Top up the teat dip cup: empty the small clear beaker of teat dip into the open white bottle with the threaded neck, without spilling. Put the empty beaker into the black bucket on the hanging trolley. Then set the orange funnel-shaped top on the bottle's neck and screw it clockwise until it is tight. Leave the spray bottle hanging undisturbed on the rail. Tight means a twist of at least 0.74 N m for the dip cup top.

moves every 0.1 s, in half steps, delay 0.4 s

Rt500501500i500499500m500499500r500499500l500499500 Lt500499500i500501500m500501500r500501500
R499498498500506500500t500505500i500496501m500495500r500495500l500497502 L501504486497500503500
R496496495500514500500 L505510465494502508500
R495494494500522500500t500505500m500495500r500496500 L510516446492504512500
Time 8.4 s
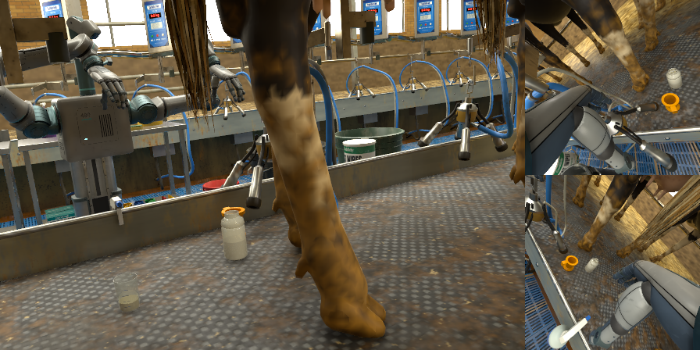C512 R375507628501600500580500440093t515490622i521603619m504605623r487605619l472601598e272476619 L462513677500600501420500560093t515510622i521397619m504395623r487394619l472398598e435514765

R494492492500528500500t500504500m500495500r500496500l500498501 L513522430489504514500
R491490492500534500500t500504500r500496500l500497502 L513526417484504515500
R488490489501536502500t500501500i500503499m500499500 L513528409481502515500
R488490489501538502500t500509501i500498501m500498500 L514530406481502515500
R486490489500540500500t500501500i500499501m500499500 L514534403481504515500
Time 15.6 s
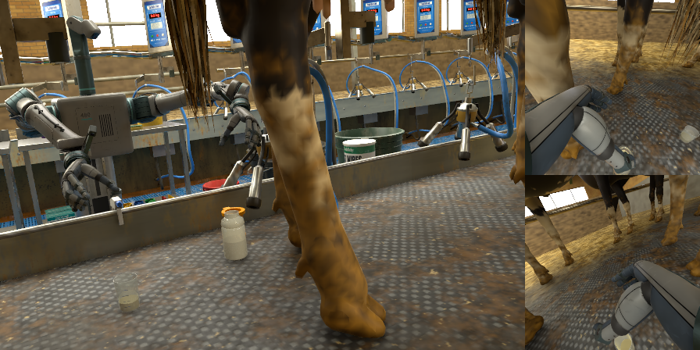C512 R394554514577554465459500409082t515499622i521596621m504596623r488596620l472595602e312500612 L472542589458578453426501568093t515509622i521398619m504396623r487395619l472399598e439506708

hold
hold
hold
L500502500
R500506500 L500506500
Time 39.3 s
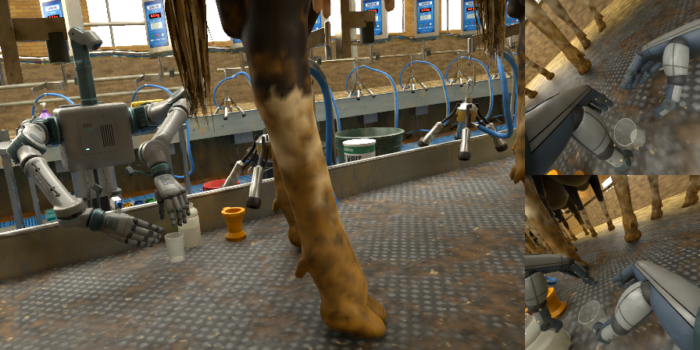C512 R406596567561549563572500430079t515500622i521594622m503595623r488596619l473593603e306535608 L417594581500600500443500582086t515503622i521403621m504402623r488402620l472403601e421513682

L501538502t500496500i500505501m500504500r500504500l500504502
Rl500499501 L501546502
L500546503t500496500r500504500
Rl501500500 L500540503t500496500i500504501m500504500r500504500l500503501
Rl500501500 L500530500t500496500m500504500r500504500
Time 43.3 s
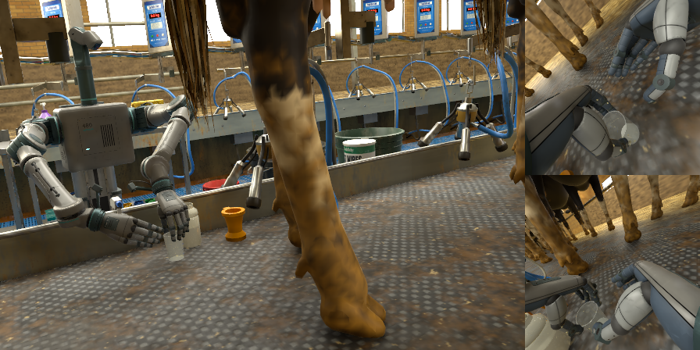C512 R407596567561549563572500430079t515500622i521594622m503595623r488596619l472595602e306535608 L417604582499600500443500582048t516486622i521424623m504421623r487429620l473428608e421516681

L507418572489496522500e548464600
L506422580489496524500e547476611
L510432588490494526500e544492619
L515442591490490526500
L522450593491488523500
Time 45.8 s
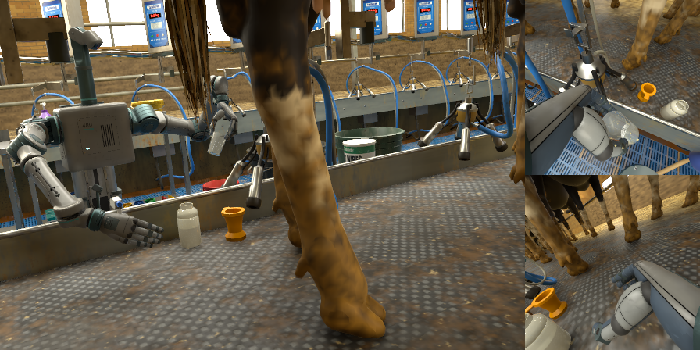C512 R406596567561549563572500430079t515500622i521594622m503595623r488596619l472595602e306535608 L455545696453581465412462529048t515486622i521424623m504421623r488429619l473428608e418548783

L564504587528478508500e505462506
L568508586528476506500e505454506
L570510585528474506500e505452503
L571510584526474507500e513448497
L573514583526474507500e518452490
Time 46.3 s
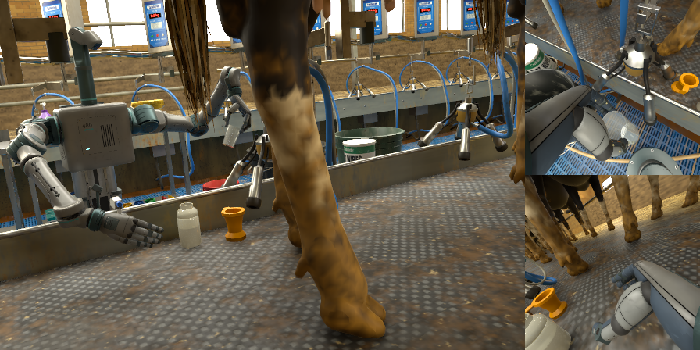C512 R406596567561549563572500430079t515500622i521594622m503595623r488596619l472595602e306535608 L469543721452584474413451504048t515486622i521424623m504421623r488429619l473428608e418541786

L576516580528472506500e526466478
L576516577528472506500
L574520574526472507500
L570520570525474505500
L561518559521478504500
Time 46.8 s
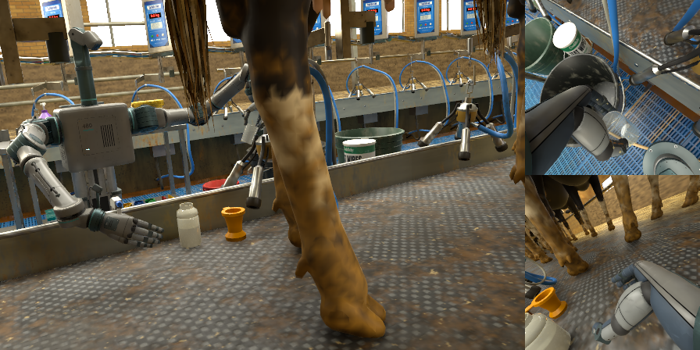C512 R406596567561549563572500430079t515500622i521594622m503595623r488596619l472595602e306535608 L488547744451586483419448473048t515486622i521424623m504421623r488429619l473428608e422529784

L553516552520480502500
L541514541517484502500
L530510530513488503500
L517506517
hold
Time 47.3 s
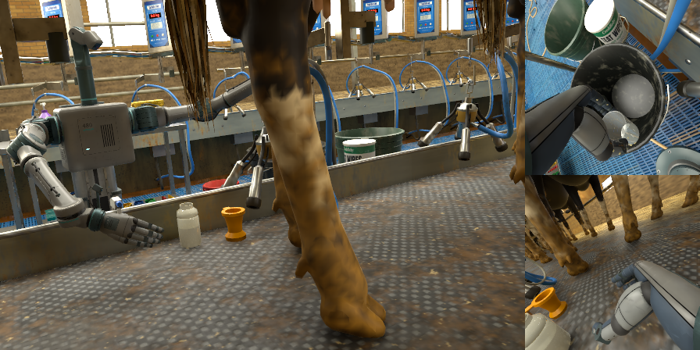C512 R407596567561549563572500430079t515500622i521594622m503595623r488596619l472595602e306535608 L506551762450586489431453444048t515486622i521424623m504421623r488429619l473428608e432526771

hold
L500500500502500499500
hold
L500504500
L497522503497498497500
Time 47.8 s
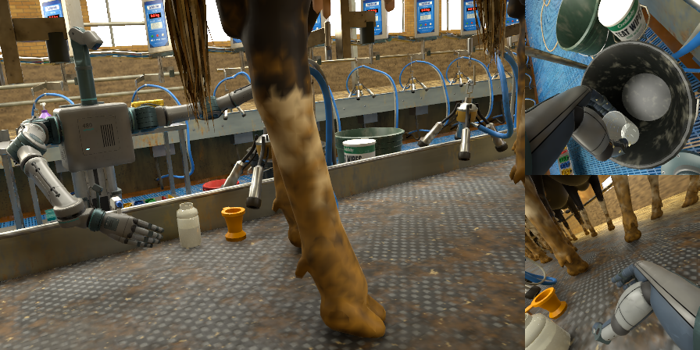C512 R407596567561549563572500430079t515500622i521594622m503595623r488596619l472595602e306535608 L511553767449586492436456437048t515486622i521424623m504421623r488429619l473428608e436524765

L494542505496496495500
L490558510495496494500t501488498m500504499
L490568510492496494500
L492580512491496492500
L496588514489496493500
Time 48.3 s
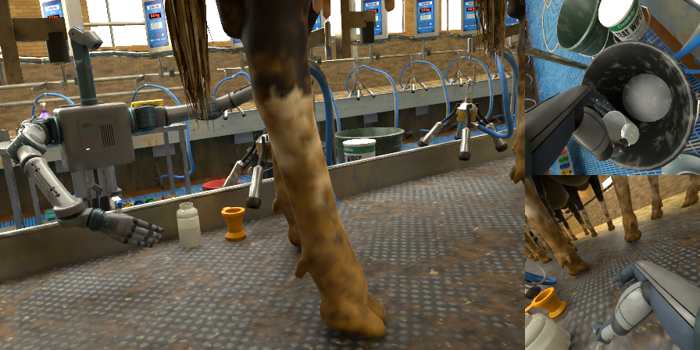C512 R406596567561549563572500430079t515500622i521594622m503595623r488596619l472595602e306535608 L511556768451587491436457436048t515486622i521424623m504421623r488429619l473428608e433526769

L498598517489496493500
L501602517489498493500
L504604517489498496500
L507602518489498496500
L510602515493498495500
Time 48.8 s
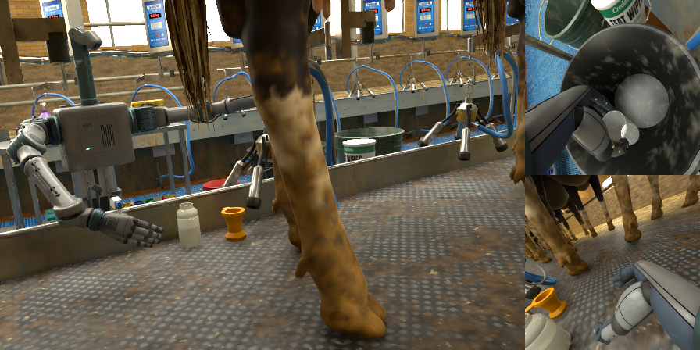C512 R406596567561549563572500430079t515500622i521594622m503595623r488596619l472595602e306535608 L510578771456588483436456437048t516486622i521424623m504422623r488429619l473428608e426529779

L508604516496498493500
L507602512499498493500
L505598512502498490500
L505588509504498489500
L504578507507496489500
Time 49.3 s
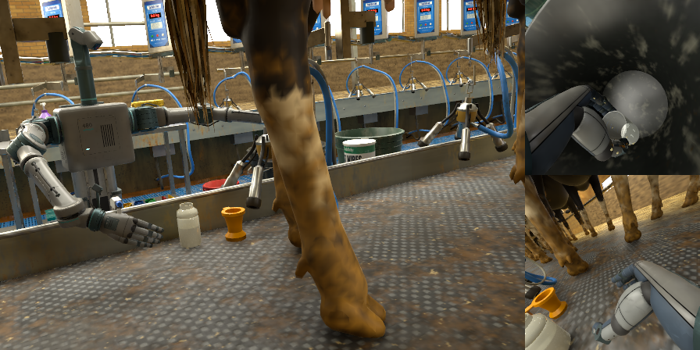C512 R406596567561549563572500430079t515500622i521594622m503595623r488596619l472595602e306535608 L511606775460588475435454440048t516486622i521424623m504422623r488429619l473428608e428531776

L505566506508496491500
L504556505508496491500
L503546503506498492500
L501536504505498493500t500491498i500507499m500503499
L501520502t500497500i500502500m500501500r500501500
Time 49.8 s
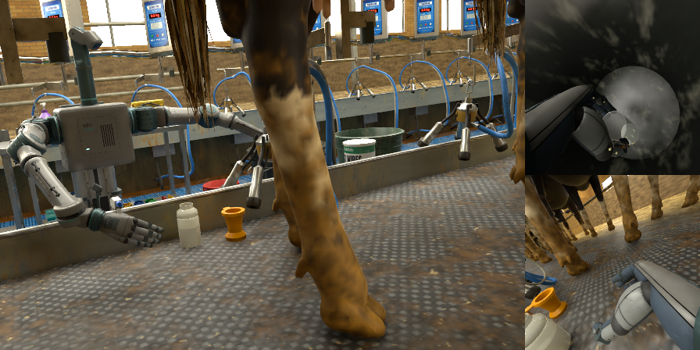C512 R406596567561549563572500430079t515500622i521594622m503595623r488596619l472595602e306535608 L513630778468592477432461437048t516486622i521424623m504422623r488429619l473428608e435534766

Lt500501500i500499500m500499500r500499500l500499500
L500500500502500499500t500503500i500497500m500497500r500496500l500497500
Lt500505500i500495500m500495500r500494500l500495499
Lt499511499i500486499m500489500r500484500l500483496
Lt499506500i500490500m500492500r500485500
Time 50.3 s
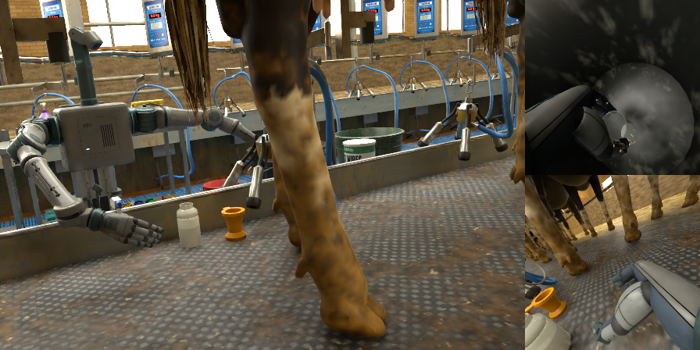C512 R407596567561549563572500430079t515500622i521594622m503595623r488596619l472595602e306535608 L514639778474594481431468435050t516487623i521423623m504421623r488429619l473428608e437537760

Ll500489497
Lt499498500r500495500
hold
hold
L500478497495502504500
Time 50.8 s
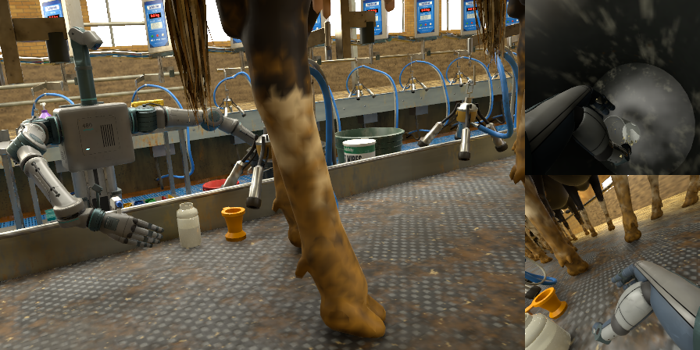C512 R406596567561549563572500430079t515500622i521594622m503595623r488596619l472595602e306535608 L514639779474595481431468435070t516496622i521411623m504411623r488413619l473411604e437537761

L499454496494502508500
L498434494492502509500
L496418493492504512500
L495404491492504512500
L494394489495504512500
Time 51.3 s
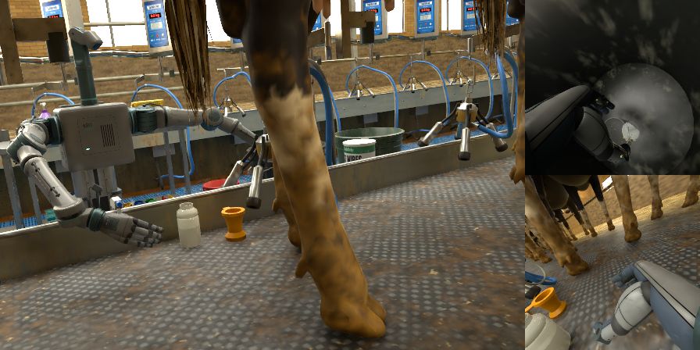C512 R407596567561549563572500430079t515500622i521594622m503595623r488596619l472595602e306535608 L514636778472594480431466436069t515494622i521411623m504411623r488410619l473410604e436535764

L493388488498504510500
L491388486501502507500
L492388484505502506500
L492388481508502506500
L494392479509502505500
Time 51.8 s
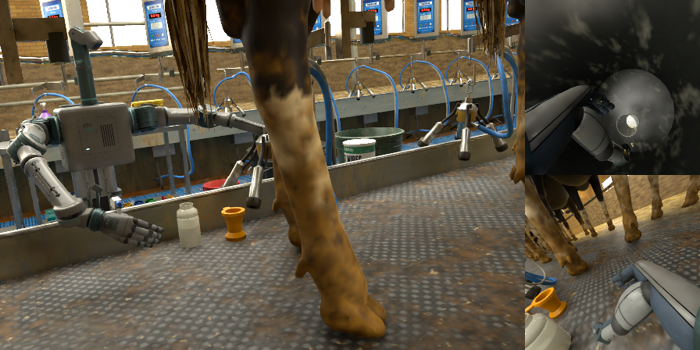C512 R406596567561549563572500430079t515500622i521594622m503595623r488596619l472595602e306535608 L512611776462589475434455440068t515494622i521411623m504411623r488410619l473410604e428533777

L495398481509502505500
L498408481509502505500
L500426484508504506500
L501458489
hold
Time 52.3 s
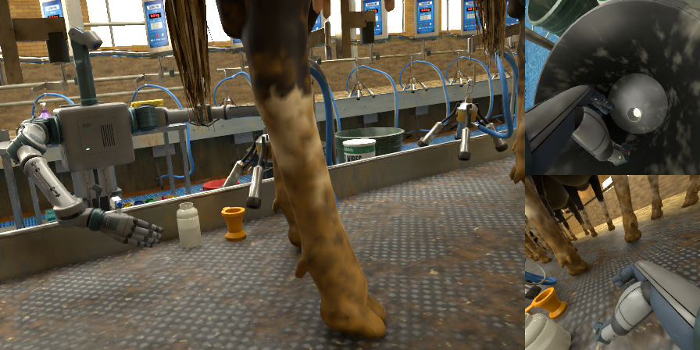C512 R406596567561549563572500430079t515500622i521594622m503595623r488596619l472595602e306535608 L510582772459589481435457437068t515494622i521411623m504411623r488410619l473410604e426530779

L500500497
hold
hold
hold
hold
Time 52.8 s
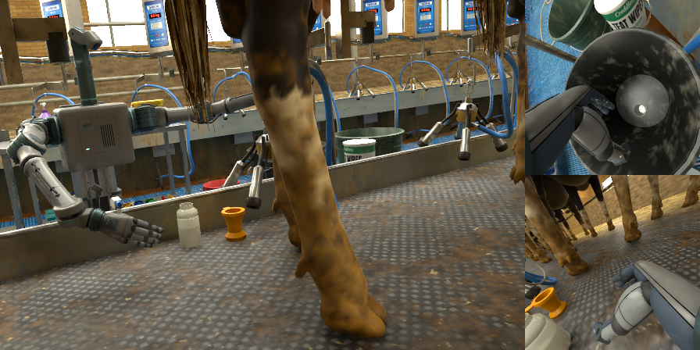C512 R406596567561549563572500430079t515500622i521594622m503595623r488596619l472595602e306535608 L509569770456589485435457437068t515494622i521411623m504411623r488410619l473410604e428528777

hold
hold
R505504522502494496500t500492500i500507498m501508500r500505500l500505497 L504468492503502503500
R511508545505488491500 L502438483505506506500
R517510561508484488500 L483430460500512503500
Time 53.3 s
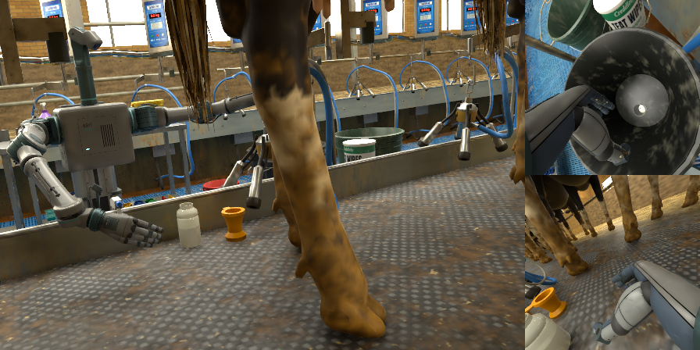C512 R406596567561549563572500430079t515500622i521594622m503595623r488596619l472595602e306535608 L509569769456588485435457437068t515494622i521411623m504411623r488410619l473410604e428528776

R520508574513482487500r500503500 L459434440492520499500
R520506582517482486500r500503500 L441446432486524496500
R524504583520484486500i500501500 L432460426482524494500
R525506575518488490500 L427472423479524494500
R525508565513488494500 L423478418476526493500
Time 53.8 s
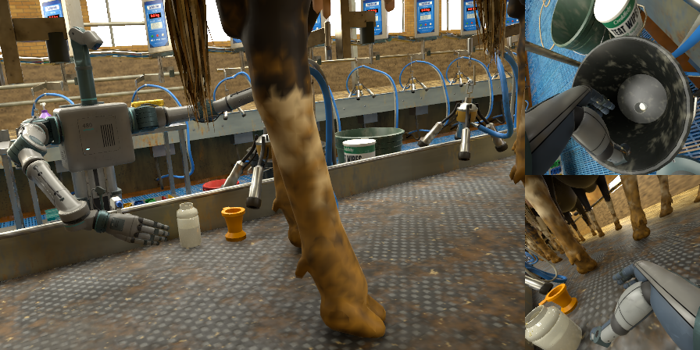C512 R409597578558542570578498437093t515493622i521601620m504602623r487601619l472600599e307538609 L507557763453588489432456441068t515494622i521411623m504411623r488410619l473410604e429527775

R518506547507490496500 L423482418475524492500
R516504536505492496500 L426486419475522492500
R509502521 L428490415477522491500
R502502506 L431492409477522488500
L434494404479522486500e489528506
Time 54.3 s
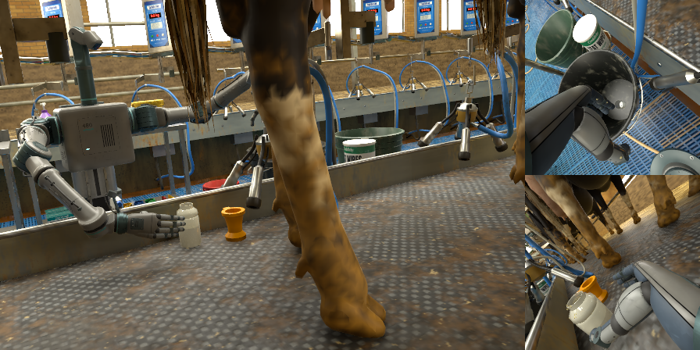C512 R415598598551526582585499448093t515492622i521602620m504603623r487604619l472600599e310543611 L488548743456589484418454467068t515494622i521411623m504411623r488410619l473410604e419530786

L440498404480520485500e499528496
L449504400483516483500
L456510396485514481500
L462516394488512482500
L468518394490512482500t500506500i500495499m500494500r500494500l499496498
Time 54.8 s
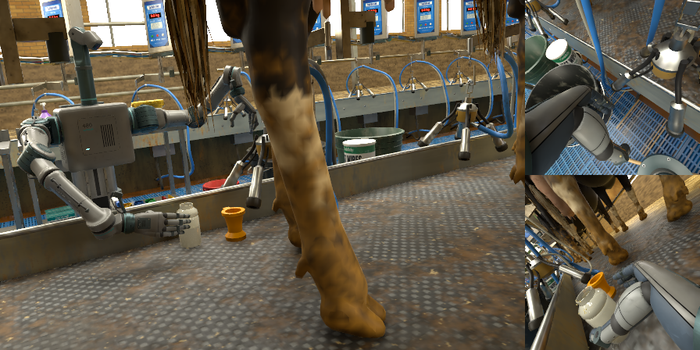C512 R417598602549524584587499450093t515492622i521602620m504603623r487604619l472600599e311544612 L470545719463589475408460493068t515494622i521411623m504411623r488410619l473410604e415537789

L474522392493512482500t500511500i500490498m500489500r500490500l499493497
L478526394497512484500l499493497
L481530392500512487500
L484534389502514490500r500498500l500498499
L491540394506514492500
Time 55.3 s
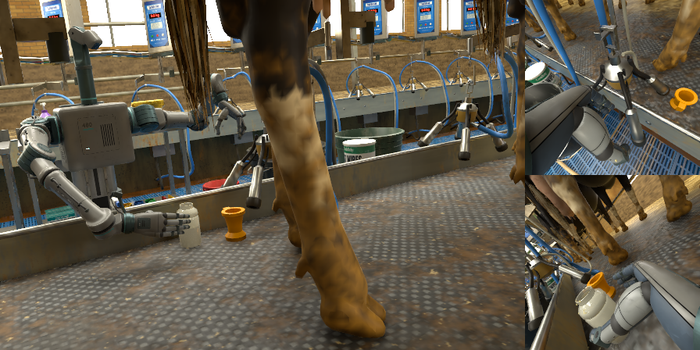C512 R417598602549524584587499450093t515492622i521602620m504603623r487604619l472600599e311544612 L459548691475592469403477509074t515497622i521408622m504408623r488407619l472408603e422536783

L498546396509514492500r500499500
L504554398510512490500
L510560401511512488500
L515564408514512489500
L520566411514510489500e522492394
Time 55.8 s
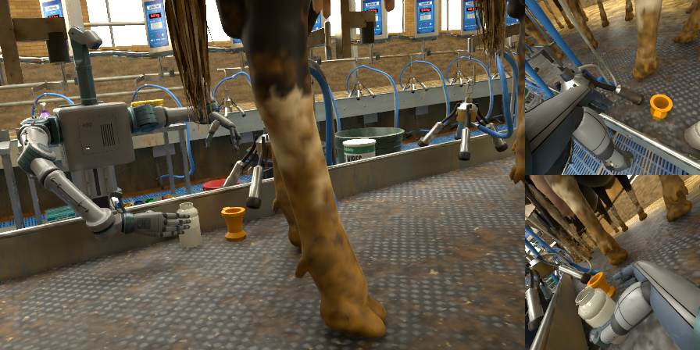C512 R417598602549524584587499450093t515492622i521602620m504603623r487604619l472600599e311544612 L455557662481595475403486521090t515505622i521401620m504400623r487400619l472402600e436526764

L522570413513510487500e515504395
L523570417513510487500
L523566427513508487500
L522558438511506488500
L518546452508506491500
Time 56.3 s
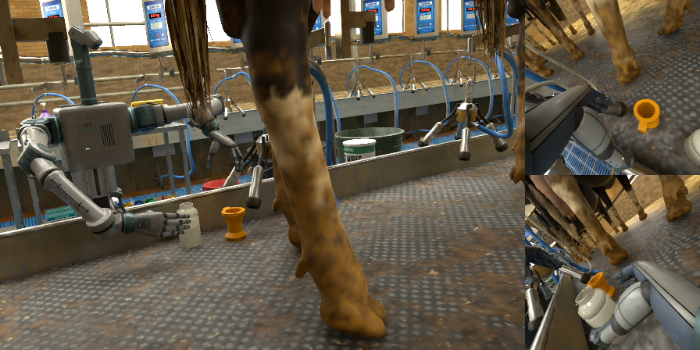C512 R417599602549524584587499450093t515492622i521602620m504603623r487604619l472600599e311544612 L458574637489599489405493530090t515505622i521401620m504400623r487399619l472402600e443521737

L513534466505504493500
L509520482
L503508495
hold
hold
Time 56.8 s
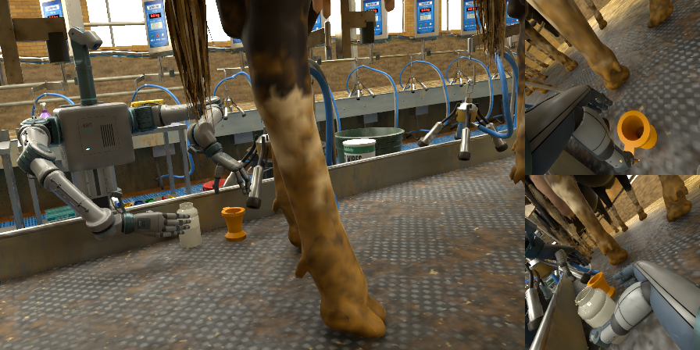C512 R417598601549524584587499450093t515492622i521602620m504603623r487604619l472600599e311544612 L463589620499600500407499537090t515505622i521401620m504400623r487399619l472402600e442523716

L500500500502500499500
hold
R505506506 L499510498500498500500
R515514519501500502500 L495528497500494500500
R523522528501498502500 L492540496500494500500t500498500i500501500m500501500r500504500l500503501e497518484
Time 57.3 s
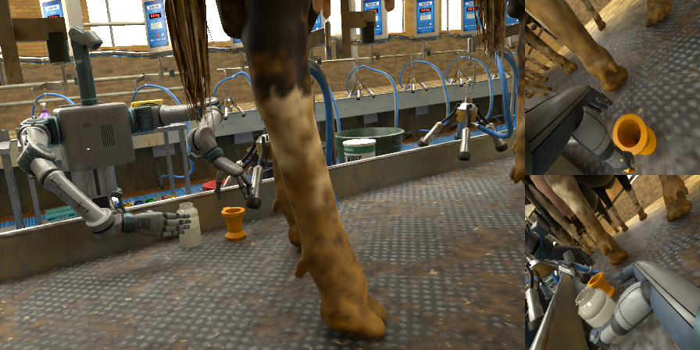C512 R417598602549524584587499450093t515492622i521602620m504603623r487604619l472600599e311544612 L464591619500600500407500537090t515505622i521401620m504400623r487399619l472402600e442523715

R527526533 L492544496500494500500t501487501i500506501m500504500e497522484
R525524534t500505500i500496501m500496500r500495500l500497502 L496540498t500497500i500501500m500501500
R522520533 L497532500t501484500i500509502m500508500
R517516527t500501500i500501500m500501500 L498520501t500503499i500500501m500502500l501502501
R513512523t500507501i500498501m500499500 L500510500m500501500
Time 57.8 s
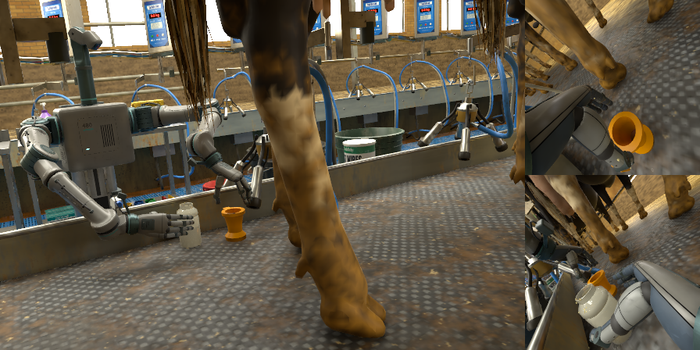C512 R420602606548524584587500451093t515492622i521602620m504603623r487604619l472600599e315547614 L463597618500600501406500534088t515504622i521402621m504400623r488402619l472403601e441527712

R510508515t500501500i501500500m500498500
R505504506t499500500i500501500m500501500
R501500502t500507500i500497501m500498500
Rt500499500i500499501 Ll500499500
Rt500503499i500496501m500496499r500495500l500496502 Lt500495500i500505501m500505500r500505500l499499500
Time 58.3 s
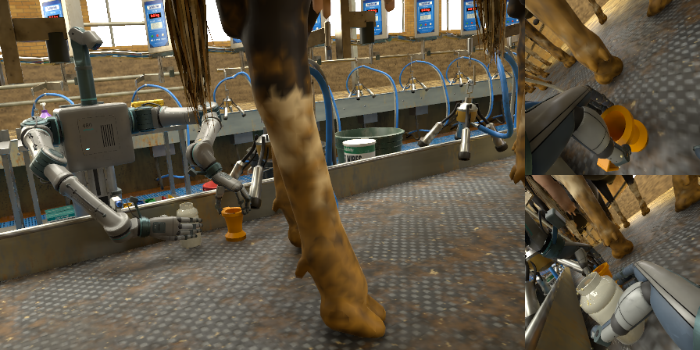C512 R425606613548524584587500451087t515498623i521599620m504600623r487599619l472597601e318550617 L462603618500600501406500533079t515499622i521405622m504405623r488404619l473406602e441528711

Rt500502499i500495501m500496500 Ll499500500
Ri500496501m500495500r500495500 Lr500505500l500503501
Rt500504500m500494500r500495500l501496502 Lt500496500i500506501m500505500r500505500
Rt500504500i500491501r500495500l501496502 Li500508501m500505500r500505500l500500501
Rt500499500i500496501m500495500r500495500l500496502 Lt500497500m500505500r500505500
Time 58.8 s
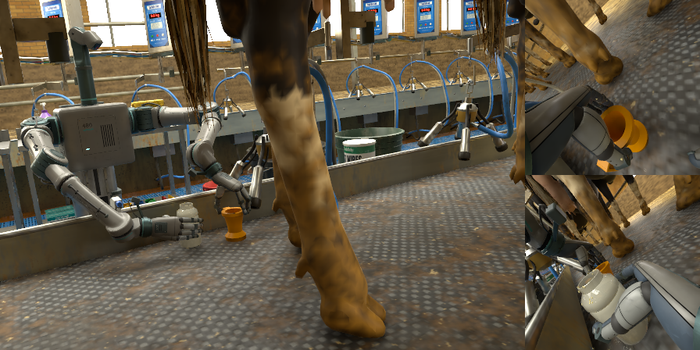C512 R426607614548524584587500451081t515501622i521596621m504597623r488596620l472595602e318550617 L462603618500600501406500533077t515498622i521407622m504406623r488406619l472406602e441528711

Ri500495500m500495500r500495500l500496501 Lt500497500i500503500m500505500r500505500
Ri500498500m500495500r500495500l500496501 Li500501500m500505500r500505500l500503501
Ri500499500m500495500r500495500 Lt500497500i500501500m500505500r500505500
Rm499495500r500495500l500501500 Lt500497500i500502500m500505500r500505500l500503501
Rm499495500r500501500l500501500 Lt499501500m500500499r500505500
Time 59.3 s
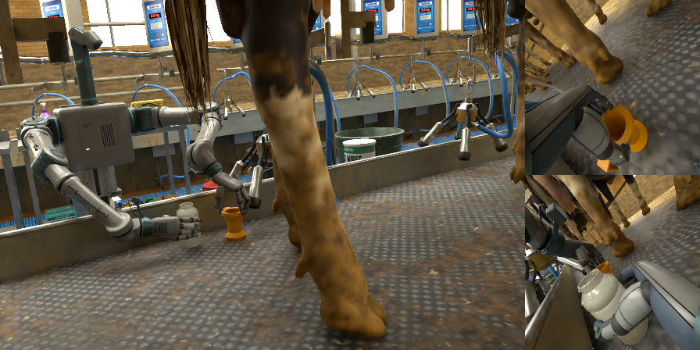C512 R426607614548524584587500451071t515503622i521589623m504589623r488589619l472589604e318550617 L462603618500600501406500533063t515493622i521416623m504414623r488413619l472407603e441528711

Rt500507501i500494501m500499500r500499500l500495501 Lm500499500r500505500
Rt500520499i500487500m500497499r500498500 Li500502500r500505500
Rt501532497i499482500m500493499r500496500 Lr500505500l500496499
Rt501533495i499482499m500491499r500495500 Lr500505500
Rt501535493i499480498m500488498l500497501 Li500502500r500499500
